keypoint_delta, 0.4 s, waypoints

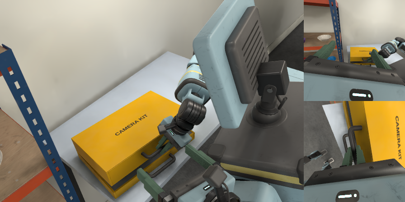R -36 831 707, -53 85 2, -61 -39 69, 13. L -9 472 364, -60 9 80, 80 17 58, 110. Base. Camera 961, -6 65 76, 100 8 0

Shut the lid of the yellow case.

R503533496496498503512509485 L500500500 B500500500
